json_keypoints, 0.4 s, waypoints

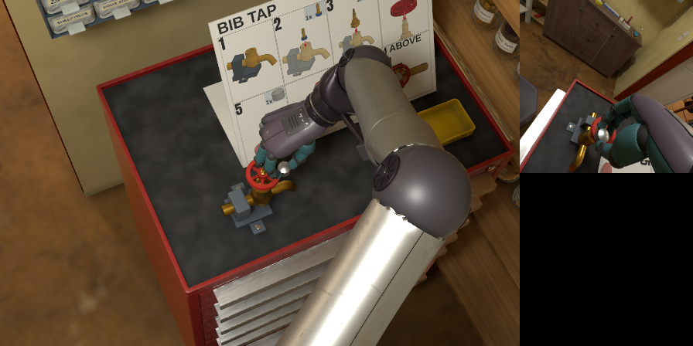R 526 -154 173, 0 0 -100, -13 99 0, 13, tips 14 32 124, 23 61 125, 6 59 125, -10 43 56, -22 41 51. Base. Camera 1 29 1300, 42 -11 -90, -19 -98 4
{"arm": {"points": [526.0, -153.9, 293.2, 527.9, -170.5, 173.3, 523.7, -138.1, 173.2], "thumb": [14.1, 32.3, 123.8], "index": [23.5, 60.6, 125.2], "middle": [6.2, 59.1, 125.2], "ring": [-10.0, 42.9, 55.9], "little": [-21.8, 41.4, 51.1]}, "base": [0.0, 0.0, 0.000]}

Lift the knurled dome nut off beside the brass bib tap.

{"arm": {"points": [512.6, -184.7, 253.7, 505.8, -192.2, 133.7, 519.8, -177.9, 133.7], "thumb": [16.8, 51.8, 117.0], "index": [22.3, 49.7, 121.8], "middle": [5.8, 50.6, 121.0], "ring": [-10.1, 43.2, 55.6], "little": [-21.4, 41.5, 51.3]}, "base": [0.0, -0.2, 0.000]}
